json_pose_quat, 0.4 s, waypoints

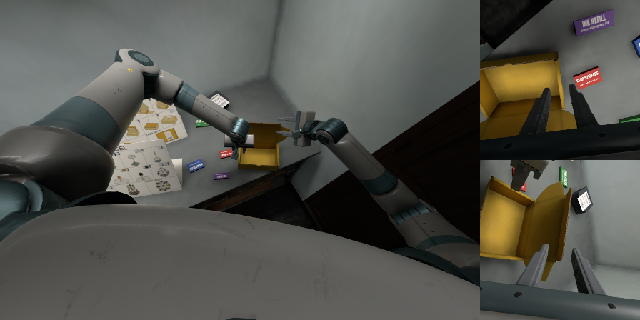R 619 -86 263, 54 51 -67, 74 10 67, 45. L 539 90 124, 22 3 -98, -14 99 0, 35. Base. Camera 118 10 874, 44 8 -90, 18 -98 0
{"right": {"position": [0.619, -0.086, 0.263], "rotation": [0.075, 0.540, 0.738, 0.398], "gripper": 0.045}, "left": {"position": [0.539, 0.090, 0.124], "rotation": [0.111, -0.069, 0.991, 0.009], "gripper": 0.035}, "base": [0.000, 0.000, 0.000]}

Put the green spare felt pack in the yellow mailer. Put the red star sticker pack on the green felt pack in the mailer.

{"right": {"position": [0.592, -0.062, 0.324], "rotation": [0.060, 0.638, 0.674, 0.368], "gripper": 0.090}, "left": {"position": [0.548, 0.161, 0.113], "rotation": [0.125, -0.082, 0.989, 0.013], "gripper": 0.075}}
